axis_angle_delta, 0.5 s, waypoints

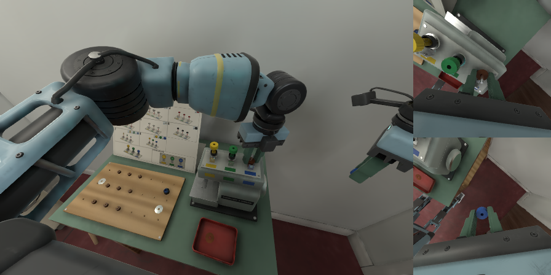R 448 -267 252, 1 0 -100, 75 -66 0, 25. L 498 -51 180, -2 6 -100, 38 -92 -7, 25. Base. Head 13 41. Camera 204 20 505, 73 17 -66, 23 -97 0

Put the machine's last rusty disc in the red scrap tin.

right position: 0.1 0.0 0.0; rotation: -0.15 0.98 -0.14 0.5; gripper: 1.8
left position: 0.0 0.0 1.0; rotation: 0.95 0.31 0.00 1.3; gripper: 2.3
base: 0.0 0.0 0.0
head: -0.1 0.0
